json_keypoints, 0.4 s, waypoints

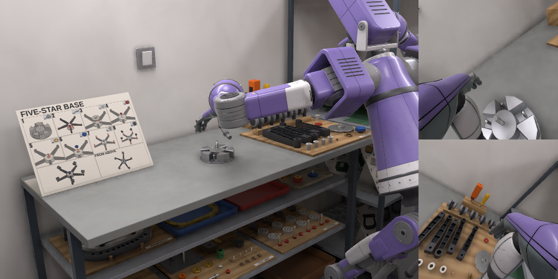R 396 -139 321, 0 0 -100, 100 0 0, 96, tips 15 -12 123, 21 106 124, 4 106 125, -13 107 122. L 521 376 88, 0 0 -100, -97 -23 0, 96, tips 15 37 106, 21 -129 107, 4 -130 108, -13 -131 104. Base. Camera -987 1086 582, 87 -39 -29, -42 -91 -4
{"right": {"points": [396.3, -138.9, 441.5, 338.4, -138.9, 321.5, 454.4, -139.0, 321.5], "thumb": [14.9, -12.0, 123.1], "index": [21.1, 105.6, 124.2], "middle": [3.9, 106.3, 125.3], "ring": [-12.6, 106.7, 121.6]}, "left": {"points": [521.3, 376.8, 208.5, 464.6, 363.1, 88.6, 577.5, 389.7, 88.3], "thumb": [14.9, 36.6, 105.9], "index": [21.0, -129.5, 106.8], "middle": [3.8, -130.4, 108.2], "ring": [-12.7, -130.9, 104.5]}, "base": [0.0, 0.0, 0.000]}

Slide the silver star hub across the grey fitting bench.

{"left": {"points": [520.6, 376.9, 179.4, 463.8, 363.2, 59.6, 576.7, 389.8, 59.2], "thumb": [15.0, 36.6, 106.5], "middle": [3.9, -130.6, 107.6], "ring": [-12.6, -131.3, 104.3]}}
